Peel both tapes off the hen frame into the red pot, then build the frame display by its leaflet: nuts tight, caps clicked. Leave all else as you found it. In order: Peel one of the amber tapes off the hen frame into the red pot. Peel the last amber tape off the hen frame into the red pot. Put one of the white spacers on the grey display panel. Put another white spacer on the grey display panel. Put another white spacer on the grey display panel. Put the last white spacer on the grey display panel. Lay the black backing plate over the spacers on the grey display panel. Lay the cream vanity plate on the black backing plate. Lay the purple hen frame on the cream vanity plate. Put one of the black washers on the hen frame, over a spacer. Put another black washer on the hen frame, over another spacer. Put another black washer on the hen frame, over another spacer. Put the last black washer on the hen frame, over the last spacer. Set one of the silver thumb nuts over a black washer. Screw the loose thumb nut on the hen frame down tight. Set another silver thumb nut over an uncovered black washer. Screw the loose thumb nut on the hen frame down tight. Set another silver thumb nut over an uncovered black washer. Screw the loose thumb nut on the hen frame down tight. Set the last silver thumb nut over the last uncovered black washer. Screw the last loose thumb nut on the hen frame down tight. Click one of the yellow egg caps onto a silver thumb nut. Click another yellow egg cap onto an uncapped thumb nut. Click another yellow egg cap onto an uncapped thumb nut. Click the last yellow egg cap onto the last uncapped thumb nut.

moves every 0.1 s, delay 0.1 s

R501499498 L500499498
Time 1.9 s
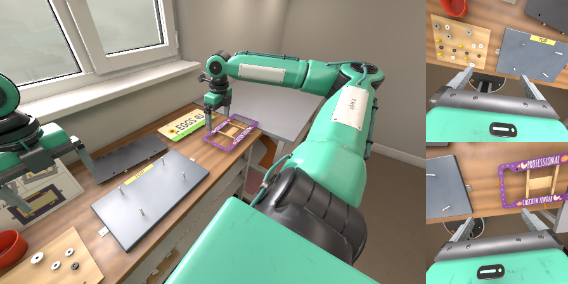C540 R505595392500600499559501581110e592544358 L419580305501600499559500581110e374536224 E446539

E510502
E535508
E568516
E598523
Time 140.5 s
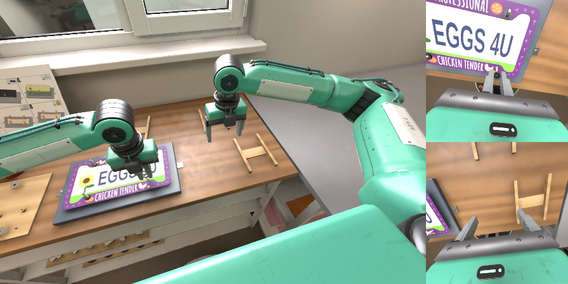C548 R509605346500600501596500528092e600566340 L450616315500600500596500528015e365572281 E484548

hold
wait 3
L498500498
hold
hold
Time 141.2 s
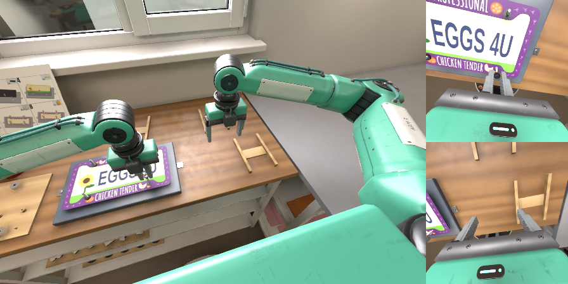C548 R509605346500600501596500528092e600566340 L449616315500600500596500527015e364573281 E484548

hold
L500504499
L500508500
L500508500
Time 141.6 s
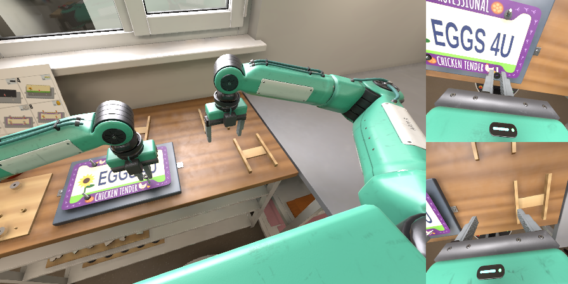C548 R509605346500600501596500528092e600566340 L449618315500600500596500527015e364574281 E484548

L500505499
hold
L500500499
hold
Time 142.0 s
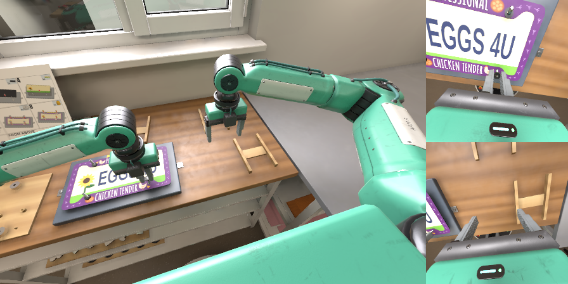C548 R509605346500600501596500528092e600566340 L449620315500600500596500527015e364575280 E484548

hold
L500507499
L500514499
L500512499
L500507500
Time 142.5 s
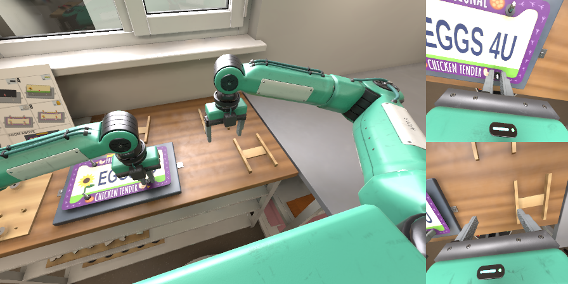C548 R509605346500600501596500528092e600566340 L450624315500600500596500527015e364577280 E484548

hold
L500500499
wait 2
L500500499500500500522
hold
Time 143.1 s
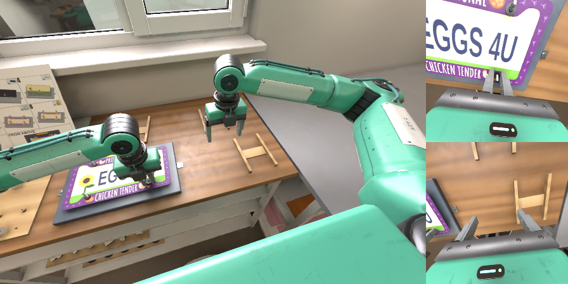C548 R509605346500600501596500528092e600566340 L449625315500600500596500528015e364578280 E484548

hold
hold
L500493499
L500480499
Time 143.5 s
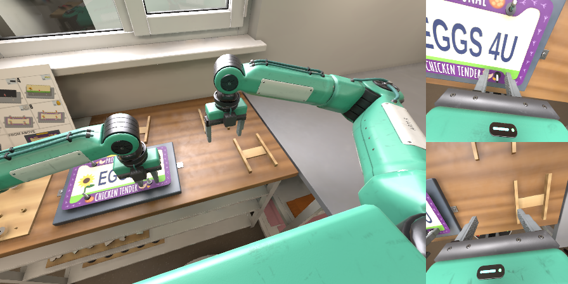C548 R509605346500600501596500528092e600566340 L450624315500600500596500528037e364577280 E484548

L496472499
L488473498
L474481498
L459491499
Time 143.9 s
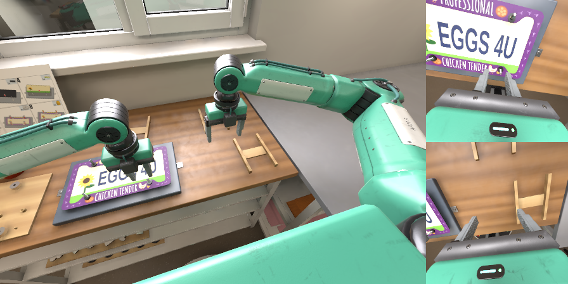C548 R509605346500600501596500528092e600566340 L443613315500600500596500528037e360572276 E484548

L450498498e473492461
L448500498
L448499499
L449499499
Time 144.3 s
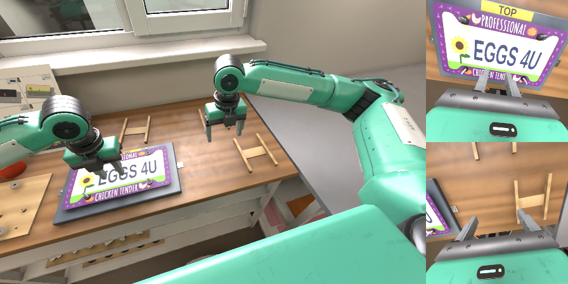C548 R509605346500600501596500528092e601566340 L424613315500600500596500527037e351569262 E484548

L448500499
L448500498
L448499498
L449498499
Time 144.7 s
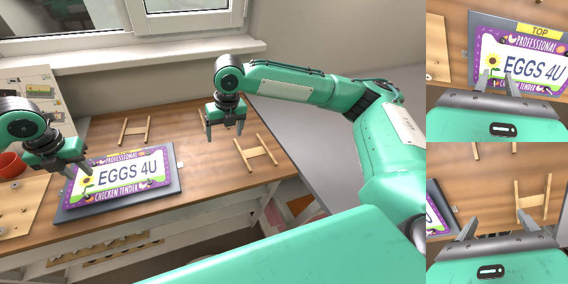C548 R509605346500600501596500528092e601566340 L397613314500600500596500527037e342567240 E484548

L449499499
L449499499e495492476
L449499499
L449498499
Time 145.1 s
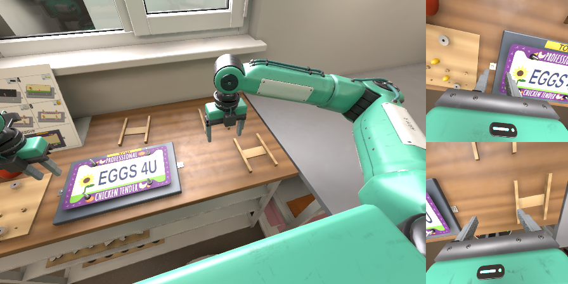C548 R509605346500600501596499528092e601566340 L374613314500600500596500527037e340564228 E484548

L449499498
L449499499
L451502499
L454509499
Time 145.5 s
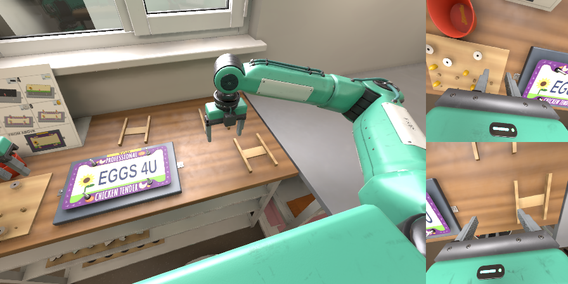C548 R509605346500600501596499528092e601566340 L352614314500600500596500527037e339564222 E484548

L466516499
L483519499
L495517500
L499511500
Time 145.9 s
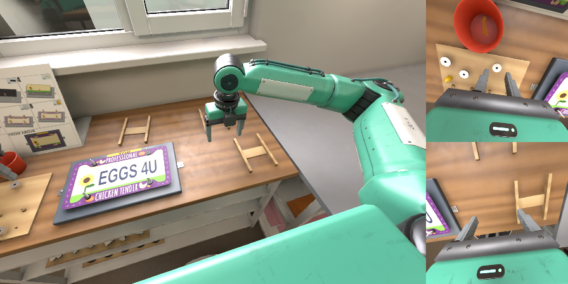C548 R509605346500600501596499528092e601566340 L342622314500600500596500527037e339566221 E484548

L501505500500500500500
hold
L501499499
hold
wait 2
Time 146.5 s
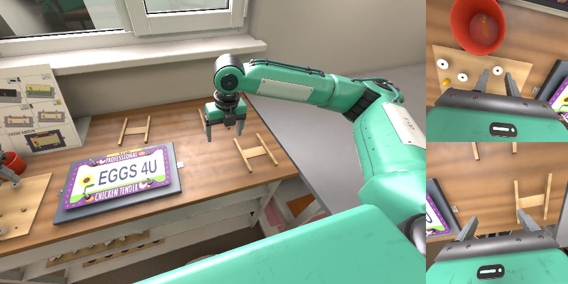C548 R509605346500600501596499528092e601566340 L341623314500600500596500527037e339566221 E484548

hold
L503498500
hold
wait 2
L500507499
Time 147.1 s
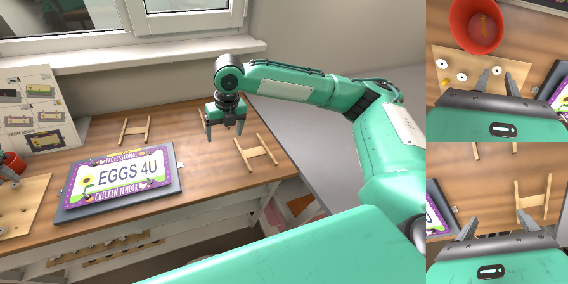C548 R509605346500600501596499528092e601566340 L342623314500600500596500527037e339566221 E484548

L500514500
L501515500e500500503
L501512500e500499502
L501507499e501503502
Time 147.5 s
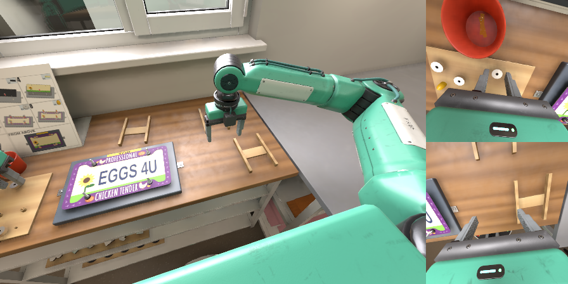C548 R509605346500600501596499528092e601566340 L342629314500600500596500527037e339566221 E484548

L501504499e501504503
Le500500503
hold
hold
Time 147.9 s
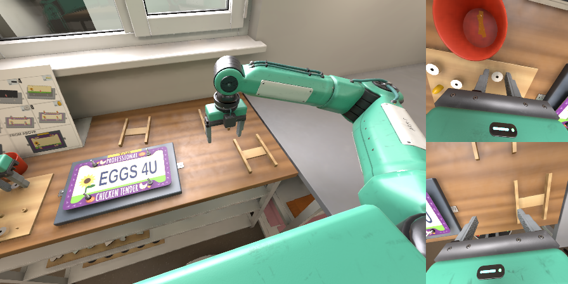C548 R509605346500600501596499528092e601566340 L341631314500600500596500527037e339567222 E484548

hold
L501499499500500500479
L501496499
L501486499
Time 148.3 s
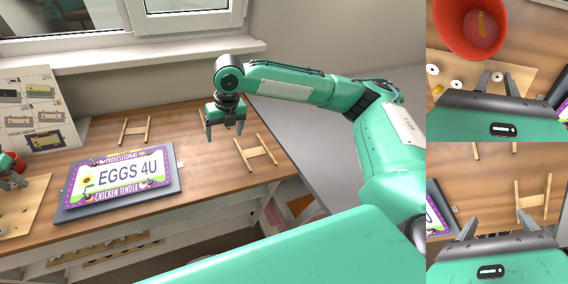C548 R509605346500600501596499528092e601566340 L342631314500600499596500527023e339567222 E484548

L503472499
L511463498
L521461496500500501492
L534472493
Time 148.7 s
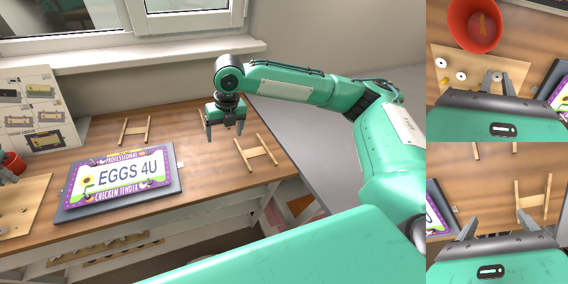C548 R509605346500600501596499528092e601566340 L345619314500600500596500527023e339564221 E484548

L546485491
L551494491500500499500
L551499491
L552500491
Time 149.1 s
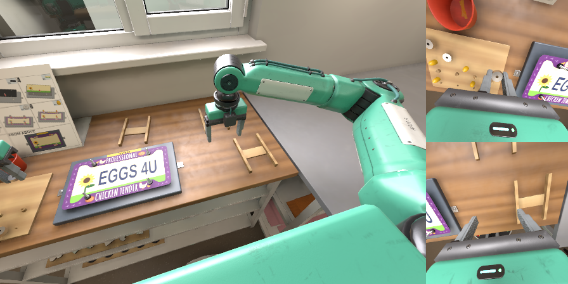C548 R509605346500600501596499528092e601566340 L364613310499600500596501528023e339564221 E484548

L551499491e501499514
L552499491e501500516
L552499491
L550500490
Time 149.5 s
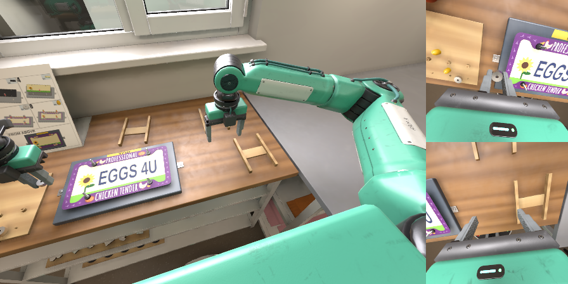C548 R509605346500600501596499528092e601566340 L384613307499600500596500528023e339564226 E484548

L547501491
L538502493
L525504495
L513505497
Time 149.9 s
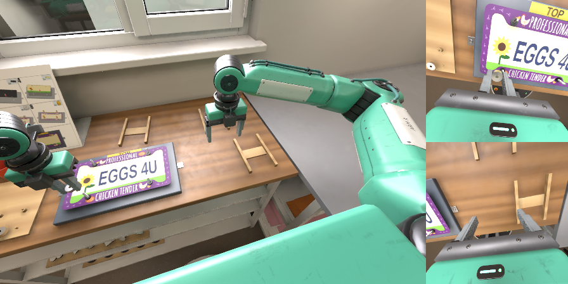C548 R509606346500600501596499528092e600566340 L405614303500600500596500528023e341568237 E484548

L506505499
hold
L501500499
hold
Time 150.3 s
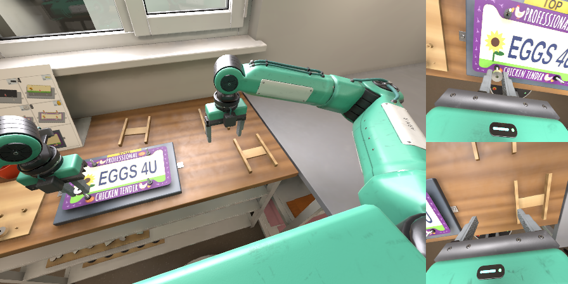C548 R509605346500600501596499528092e601566340 L407616302500600500596500527023e341568238 E484548

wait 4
L500500499
hold
hold
hold
L500504500
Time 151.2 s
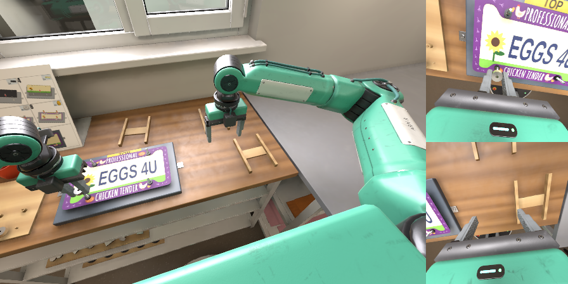C548 R509605346500600501596499528092e601566340 L407616302500600500596500527023e341568237 E484548

L500508500
L501508499
L501505499
L500504500
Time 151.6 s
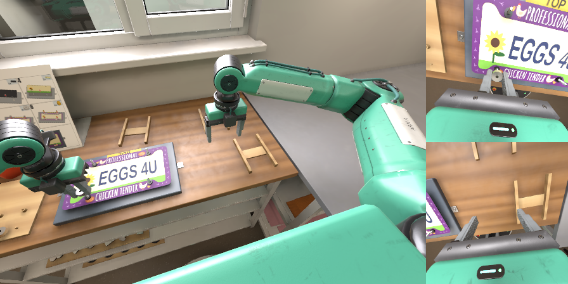C548 R509605346500600501596499528092e600566340 L407619302500600500596500527023e341570237 E484548

hold
hold
L500504499
L500510499
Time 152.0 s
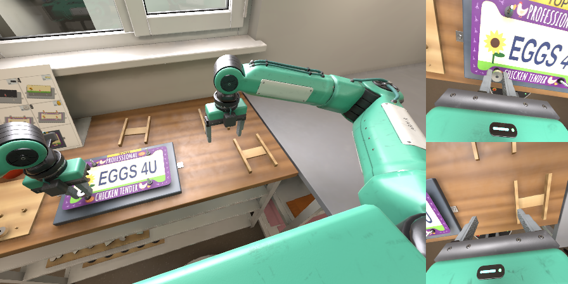C548 R509605346500600501596499528092e601566340 L407620303500600500596500527023e341570237 E484548

L500510500
L500505500
L500502500
hold
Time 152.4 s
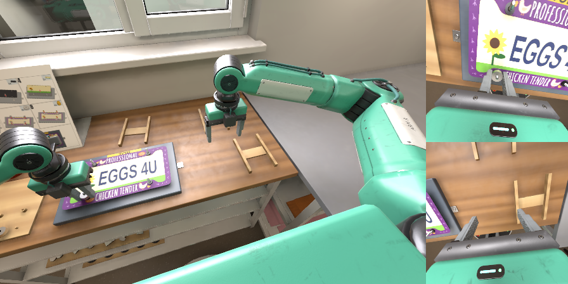C548 R509605346500600501596500528092e600566340 L407623303500600500596500527023e341571237 E484548

hold
L499502500500500501513
hold
hold
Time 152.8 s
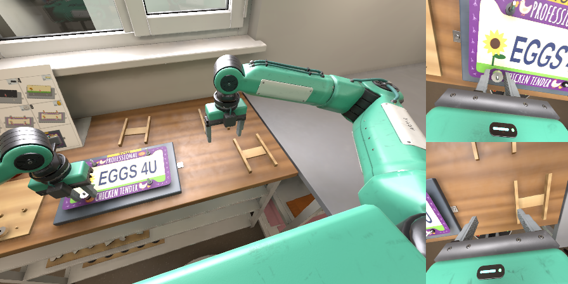C548 R509606346500600500596499528092e601566340 L407624303500600499596501527036e342571237 E484548

hold
L503498503
L505498512e503499515
L509499517
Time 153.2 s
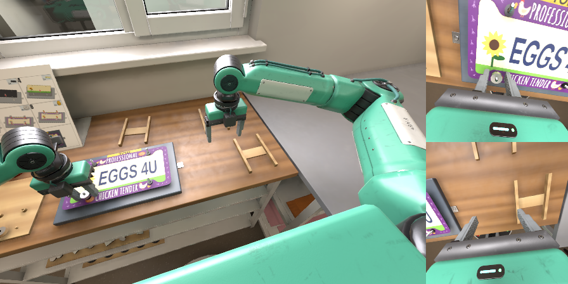C548 R509605346500600501596499528092e601566340 L407624304500600500596501527036e342572238 E484548

L513499514
L519499506
L521499497
R502499498 L517499489
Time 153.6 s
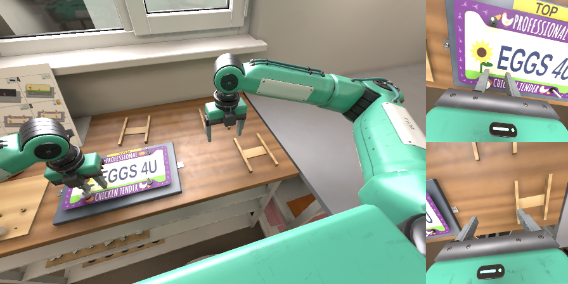C549 R509605346500600500596499528092e601566340 L414623309499600500596501527036e345572247 E484548

L511499481
L504499478
L499499479
L493499483
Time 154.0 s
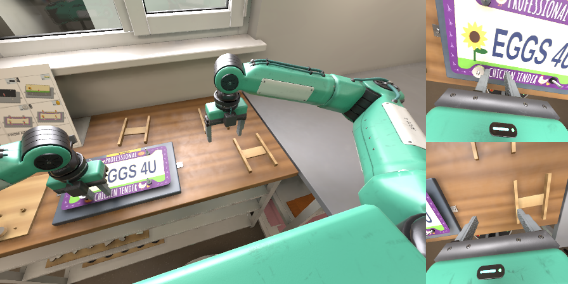C548 R509605346500600501596500528092e600566340 L417623302500600500596500527034e344572245 E484548

L483499488
L480499497
L483499507
L487499516
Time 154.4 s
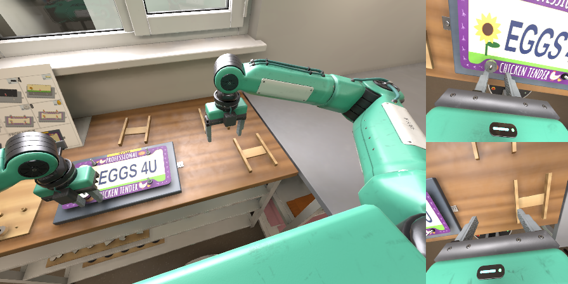C548 R509605347500600501596499528092e601566341 L411623300500600499596500528037e342571239 E484548

L493499521
L500499518
L507498515
L514498511e505500518
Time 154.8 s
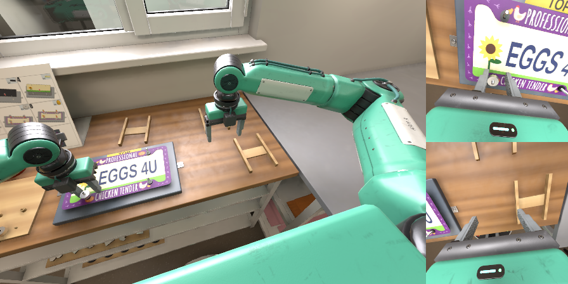C548 R509605346501600501596499528092e601566340 L409624307499600499596501528038e344572243 E484548

L521498505
L520498495
L514498486
L508498479
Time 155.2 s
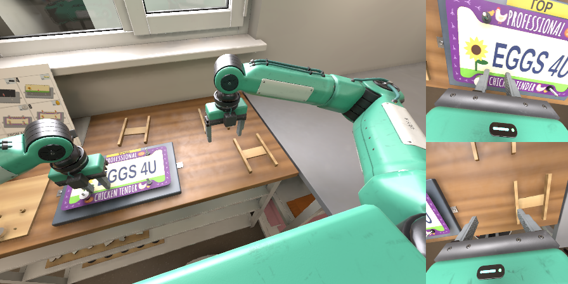C549 R509605346500600500596500528092e600566339 L416624307499600500596501527035e345572247 E484548

L504499478
L497499481
L489499485
L482499491
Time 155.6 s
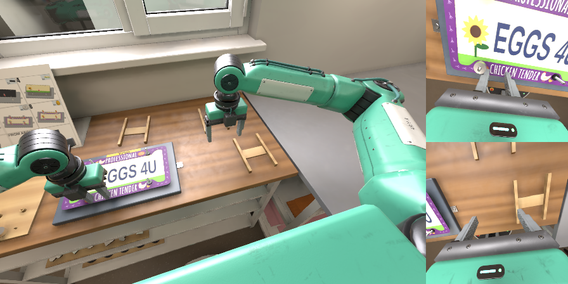C548 R509605346500600501596500528092e600566340 L416624300500600500596500527035e343572242 E484548

L479499500
L483499509
L488498518
L497498520
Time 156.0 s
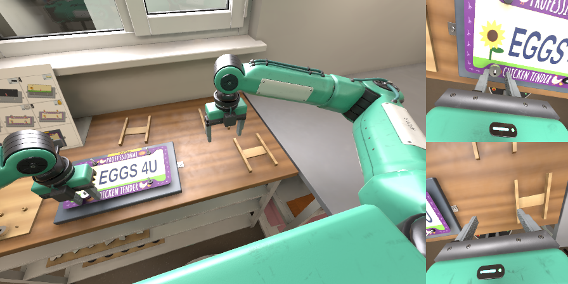C548 R509605346500600501596499528092e601566341 L409624303500600499596500528036e342571240 E484548

L502498517
L509498514
L517498510
L520498501
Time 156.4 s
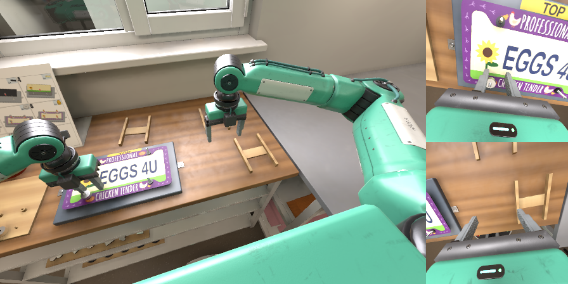C548 R509605346501600501596499528092e601566340 L411624309499600500596501527036e345572246 E484548

L517499491
L513499483e500499500
L509499478e498496496
L502499477e495499488
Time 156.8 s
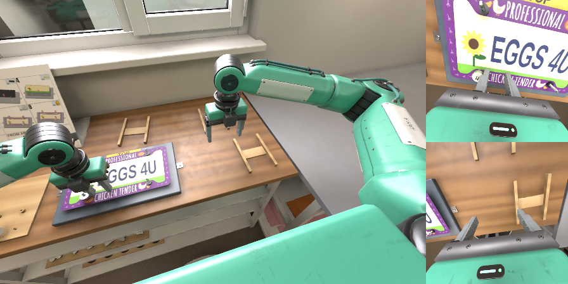C548 R509605346500600501596500528092e600566340 L417623304499600500596501527036e344572247 E484548

L496500477e494499482
L486500482
L478500490
L479499502
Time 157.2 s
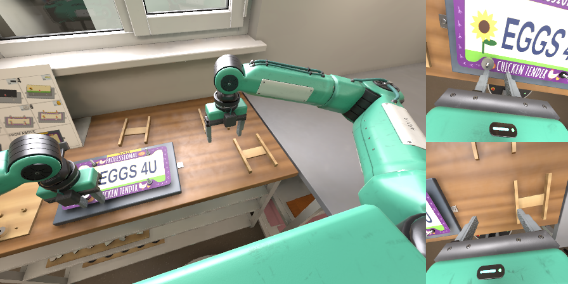C548 R509605346500600501596499528092e601566340 L412624298500600500596500527036e342571237 E484548

L485499514
L491499515500500500500
L497499507
L500498501
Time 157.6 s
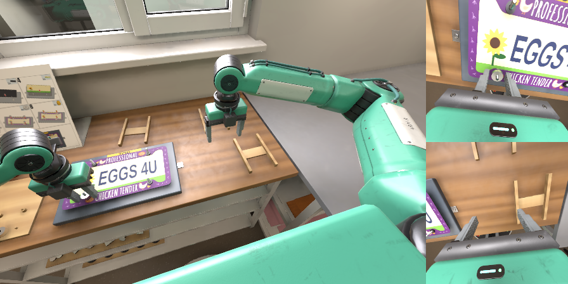C548 R509605346500600500596499528092e601566340 L407624302500600500596500527036e342571237 E484548

hold
hold
L501500499500500500476
hold
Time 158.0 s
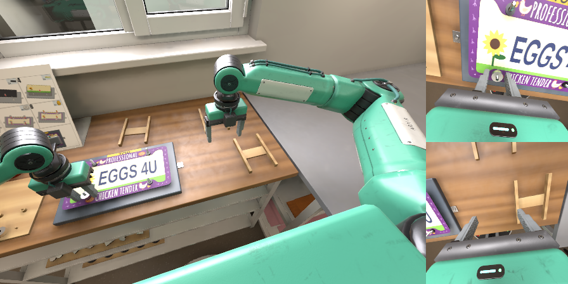C548 R509605346500600501596499528092e601566340 L407624303500600500596500527030e342571237 E484548

hold
hold
L500499499500512500500
L500499499500534500500
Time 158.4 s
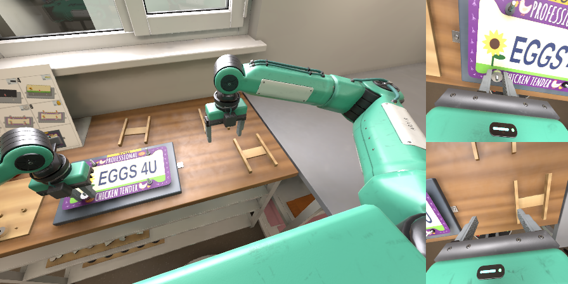C548 R509605346500600501596499528092e601566340 L407624303500600500597500525024e342571237 E484548

L500499499500549501500
L500499499500554501500e499496501
L500499499500553501500
L500499499501554501500
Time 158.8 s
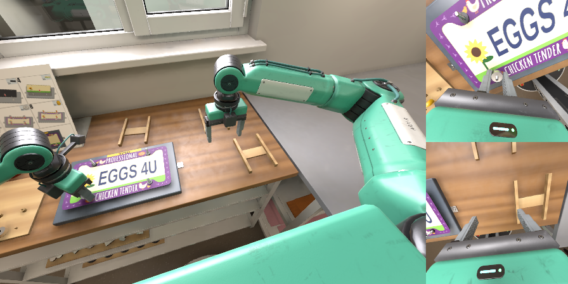C548 R509605346500600501596499528092e601566340 L407624303500600500588500453024e342570237 E484548

L500499499501554501500
L500499499500555501500
L500499499500542501500
L501499500500520501500
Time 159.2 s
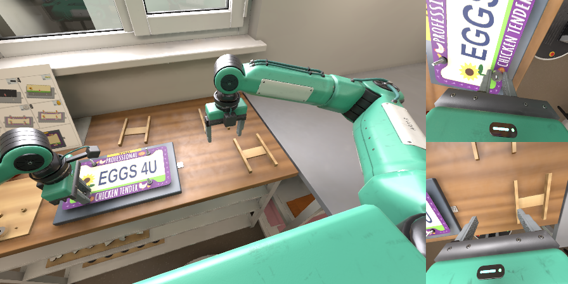C548 R509605346500600501596499528092e601566340 L407624302500600500523500403023e342570237 E484548

hold
L501499500501501500500
Le500496501
hold
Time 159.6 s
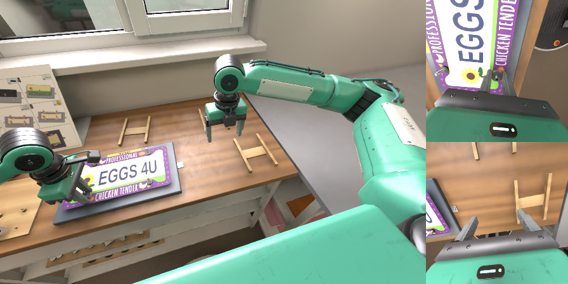C548 R509605346500600501596499528092e601566340 L407624303500600500519500402023e342569237 E484548

hold
hold
L501499500500519500500
L501499500500538500500
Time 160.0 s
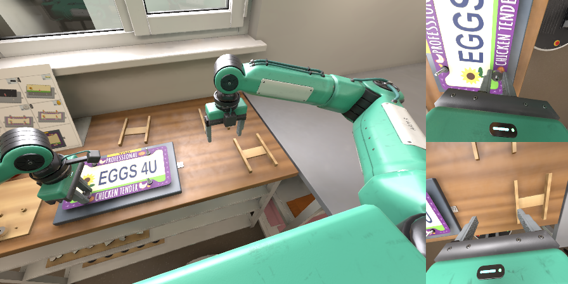C548 R509605346500600501596499528092e601566340 L407624303500600500507500400023e341568237 E484548

L501499499501545500500
L501499499501547500500
L501499499500547501500
L501499499500543501500e499497501
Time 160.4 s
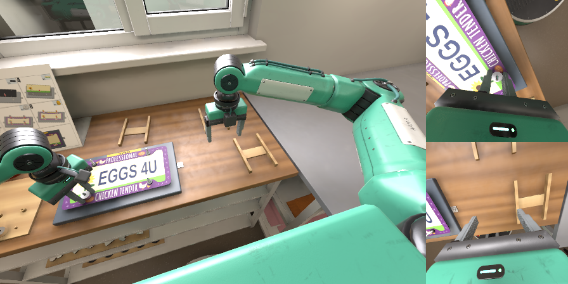C548 R509605346500600501596499528092e601566340 L407624303500600500443500418023e341569237 E484548

L500499499500527500500
L500499500500510500500
hold
hold
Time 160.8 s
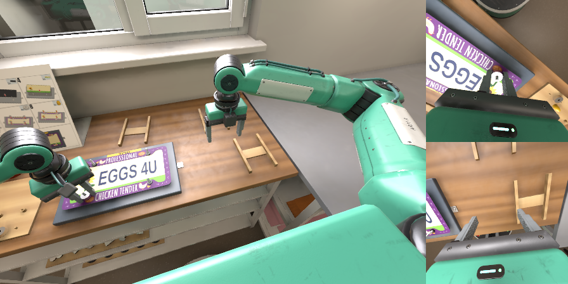C548 R509605346500600501596499528092e601566340 L407624303500600500425500434024e341568237 E484548

L501499499501501500513
hold
L500499499500501500500
hold
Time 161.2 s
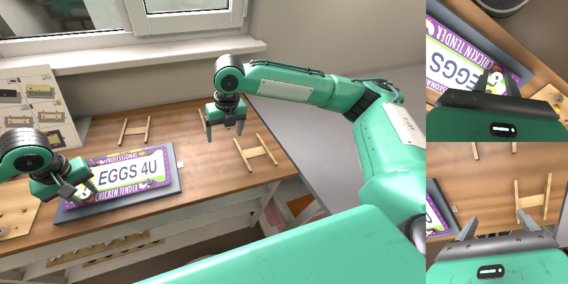C548 R509605346500600501596499528092e601566340 L407624303500600500424500435037e341568237 E484548

L501492499
L501479499
L497473499500497500500
L492478499500492500500
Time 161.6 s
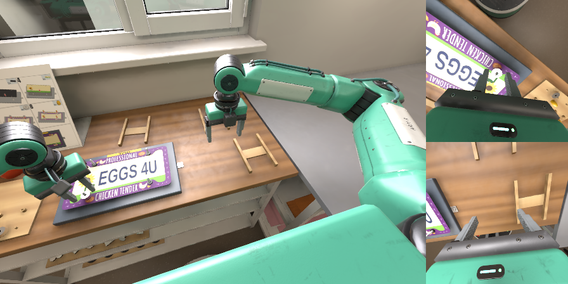C548 R509605346500600501596499528092e601566340 L406617303500600500425500433037e341565237 E484548

L481486499500482500500
L468494498500470500500
L460498497500462500500
L458499497500461500500
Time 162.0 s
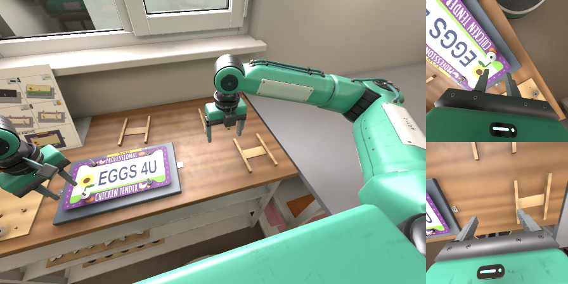C548 R509605346500600501596499528092e601566340 L394613302500600500459500409037e339564227 E484548

L456499498500460500500
L457499498500460500500
L458499497500460500500
L457499497500460500500e499493481
